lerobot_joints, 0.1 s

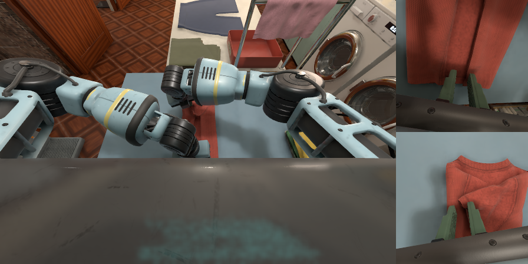R joints 100 -1 -95 72 57 -83 63, 553 49 833, 33 -11 -94, 23 -95 19, 22. L joints 106 19 -109 126 65 -64 112, 299 -5 827, 0 -25 -97, 0 -97 25, 22. Torso joints 428. Base. Head 0 63. Camera 166 0 1317, 45 0 -89, 0 -100 0
{"right_j1.pos": 100.3, "right_j2.pos": -1.5, "right_j3.pos": -94.8, "right_j4.pos": 72.4, "right_j5.pos": 57.2, "right_j6.pos": -83.4, "right_j7.pos": 63.0, "right_grip.pos": 20, "left_j1.pos": 106.2, "left_j2.pos": 19.4, "left_j3.pos": -109.4, "left_j4.pos": 126.1, "left_j5.pos": 64.9, "left_j6.pos": -63.6, "left_j7.pos": 112.2, "left_grip.pos": 20, "t1.pos": 428.0, "forward.pos": 0.0, "left.pos": 0.0, "turn_left.pos": 0.0, "pan.pos": 0.0, "tilt.pos": 63.1}

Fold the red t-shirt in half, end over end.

{"right_j1.pos": 100.3, "right_j2.pos": -1.2, "right_j3.pos": -94.4, "right_j4.pos": 72.4, "right_j5.pos": 57.8, "right_j6.pos": -80.4, "right_j7.pos": 64.5, "right_grip.pos": 20, "left_j1.pos": 107.9, "left_j2.pos": 16.3, "left_j3.pos": -109.9, "left_j4.pos": 124.5, "left_j5.pos": 69.1, "left_j6.pos": -68.3, "left_j7.pos": 112.6, "left_grip.pos": 20, "t1.pos": 427.9, "forward.pos": -0.2, "left.pos": 0.0, "turn_left.pos": 0.0, "pan.pos": 0.0, "tilt.pos": 63.1}
